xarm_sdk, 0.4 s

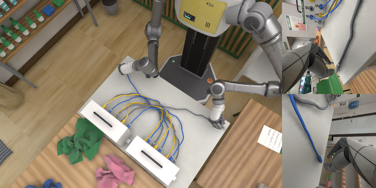R 431 -309 45, -37 -60 -71, 85 -52 0, 9, tips 16 32 134, 17 69 135, 7 47 80, -11 43 72. L 438 388 44, 5 70 -71, -100 7 0, 9, tips 16 -33 134, 16 -68 136, 7 -47 80, -11 -44 71. Base. Camera 852 227 1252, -25 -26 -93, -56 83 -8
right.set_servo_cartesian([431.1, -309.0, 44.9, 179.9, 45.0, 58.6])
right.set_gripper_position(75)
right.move_thumb(15.6, 32.4, 134.0)
right.move_index(16.5, 68.6, 135.4)
right.move_middle(7.1, 46.9, 80.2)
right.move_ring(-10.5, 43.1, 71.5)
left.set_servo_cartesian([437.9, 387.8, 43.9, 179.8, 44.6, -94.4])
left.set_gripper_position(70)
left.move_thumb(15.6, -32.7, 134.0)
left.move_index(16.5, -68.3, 135.7)
left.move_middle(7.1, -46.6, 79.8)
left.move_ring(-10.7, -43.5, 71.2)
base.move(0.0, 0.0, 0.0)

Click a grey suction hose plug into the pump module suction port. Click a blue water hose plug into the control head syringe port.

right.set_servo_cartesian([433.2, -303.0, 37.1, 179.9, 50.7, 59.1])
right.set_gripper_position(74)
right.move_thumb(15.4, 32.7, 133.9)
right.move_index(16.4, 68.1, 135.4)
right.move_middle(7.0, 47.0, 80.3)
right.move_ring(-10.5, 43.1, 71.6)
left.set_servo_cartesian([433.5, 389.4, 36.8, 179.7, 50.7, -89.0])
left.set_gripper_position(74)
left.move_thumb(15.3, -32.4, 134.0)
left.move_index(16.7, -68.8, 135.9)
left.move_middle(7.0, -46.7, 80.0)
left.move_ring(-10.7, -43.5, 71.3)
base.move(0.1, 0.0, 0.0)
